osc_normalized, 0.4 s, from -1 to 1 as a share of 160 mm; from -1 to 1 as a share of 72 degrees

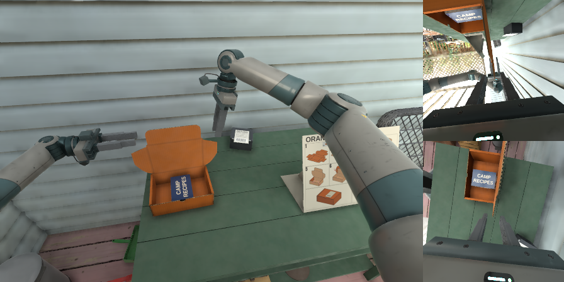R 719 -174 248, -3 17 -98, 100 -1 -4, 36. L 721 140 261, -1 -100 0, 100 -1 -3, 40. Base. Camera 142 -19 651, 78 -18 -60, -22 -97 0

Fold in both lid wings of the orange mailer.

[0.000, 0.000, 0.000, 0.000, 0.000, 0.000, 0.44, -0.026, -0.203, -0.001, -0.002, -0.006, 0.000, 0.44, 0.000, 0.000, 0.000]
